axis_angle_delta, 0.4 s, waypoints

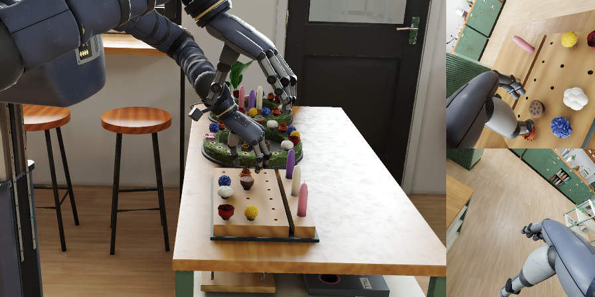R 500 -268 411, 0 0 -100, 100 0 0, 96, tips 15 -12 123, 21 106 124, 4 106 125, -13 107 122, -28 104 102. L 446 217 110, 6 20 -98, -95 32 0, 47, tips 15 -16 124, 24 -78 125, 6 -78 125, -10 -40 67, -21 -39 60. Base. Camera 603 -1109 640, -15 93 -34, 98 18 3

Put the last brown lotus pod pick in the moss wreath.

right position: 0.0 0.0 0.0; thumb: 0.0 0.0 0.0
left position: 0.0 0.0 -2.2; rotation: -0.92 -0.32 -0.22 0.1; gripper: 4.7; thumb: 0.0 0.0 0.0; index: 0.0 0.0 0.0; middle: 0.0 0.0 0.0; ring: 0.0 0.0 0.0; little: 0.0 0.0 0.0
base: 0.0 0.0 0.0
